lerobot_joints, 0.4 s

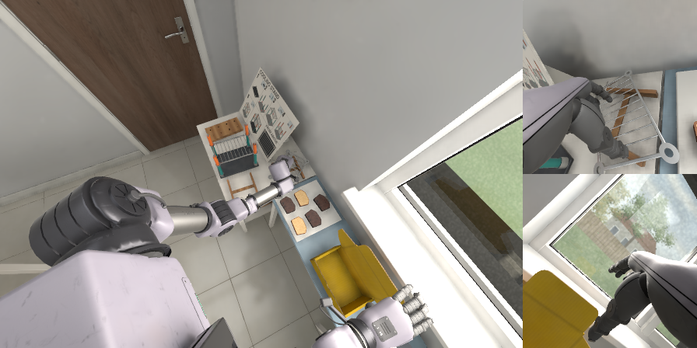R joints -25 3 140 158 40 -165, 427 -211 1128, 62 -24 -74, 75 -7 65, 96, tips 15 -12 123, 26 105 124, 5 106 125, -16 106 122, -40 102 103. L joints 15 2 57 -26 -42 48, 549 338 837, 1 0 -100, -84 -54 -1, 57, tips 15 2 125, 25 -95 126, 5 -43 74, -11 -41 66, -27 -38 59. Torso joints 630. Base. Head 55 65. Camera 195 50 1722, 24 35 -90, 82 -57 0
{"right_j1.pos": -25.0, "right_j2.pos": 2.7, "right_j3.pos": 140.0, "right_j4.pos": 157.8, "right_j5.pos": 39.8, "right_j6.pos": -165.1, "right_grip.pos": 100, "right_thumb_x.pos": 15.0, "right_thumb_y.pos": -12.1, "right_thumb_z.pos": 123.1, "right_index_x.pos": 25.9, "right_index_y.pos": 105.4, "right_index_z.pos": 124.4, "right_middle_x.pos": 5.0, "right_middle_y.pos": 106.3, "right_middle_z.pos": 125.3, "right_ring_x.pos": -16.1, "right_ring_y.pos": 106.2, "right_ring_z.pos": 121.7, "right_little_x.pos": -39.7, "right_little_y.pos": 102.0, "right_little_z.pos": 103.2, "left_j1.pos": 15.1, "left_j2.pos": 1.8, "left_j3.pos": 56.5, "left_j4.pos": -26.3, "left_j5.pos": -41.8, "left_j6.pos": 47.9, "left_grip.pos": 59, "left_thumb_x.pos": 14.7, "left_thumb_y.pos": 2.3, "left_thumb_z.pos": 124.6, "left_index_x.pos": 24.9, "left_index_y.pos": -95.3, "left_index_z.pos": 125.6, "left_middle_x.pos": 5.0, "left_middle_y.pos": -43.2, "left_middle_z.pos": 74.3, "left_ring_x.pos": -11.3, "left_ring_y.pos": -40.5, "left_ring_z.pos": 65.8, "left_little_x.pos": -27.1, "left_little_y.pos": -38.0, "left_little_z.pos": 59.4, "t1.pos": 630.4, "forward.pos": 0.0, "left.pos": 0.0, "turn_left.pos": 0.0, "pan.pos": 55.4, "tilt.pos": 64.6}

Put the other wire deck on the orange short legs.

{"right_j1.pos": -25.1, "right_j2.pos": 2.7, "right_j3.pos": 140.1, "right_j4.pos": 157.8, "right_j5.pos": 39.7, "right_j6.pos": -165.1, "right_grip.pos": 100, "right_thumb_x.pos": 15.0, "right_thumb_y.pos": -12.0, "right_thumb_z.pos": 123.1, "right_index_x.pos": 25.9, "right_index_y.pos": 105.4, "right_index_z.pos": 124.4, "right_middle_x.pos": 5.0, "right_middle_y.pos": 106.3, "right_middle_z.pos": 125.3, "right_ring_x.pos": -16.1, "right_ring_y.pos": 106.2, "right_ring_z.pos": 121.8, "right_little_x.pos": -39.7, "right_little_y.pos": 102.0, "right_little_z.pos": 103.2, "left_j1.pos": 17.5, "left_j2.pos": -0.7, "left_j3.pos": 51.7, "left_j4.pos": -37.0, "left_j5.pos": -46.9, "left_j6.pos": 66.0, "left_grip.pos": 59, "left_thumb_x.pos": 14.8, "left_thumb_y.pos": 2.7, "left_thumb_z.pos": 124.2, "left_index_x.pos": 24.7, "left_index_y.pos": -95.5, "left_index_z.pos": 125.5, "left_middle_x.pos": 5.0, "left_middle_y.pos": -43.2, "left_middle_z.pos": 74.3, "left_ring_x.pos": -11.5, "left_ring_y.pos": -40.5, "left_ring_z.pos": 65.9, "left_little_x.pos": -27.4, "left_little_y.pos": -37.9, "left_little_z.pos": 58.8, "t1.pos": 630.4, "forward.pos": 0.0, "left.pos": 0.1, "turn_left.pos": 0.0, "pan.pos": 55.2, "tilt.pos": 64.6}
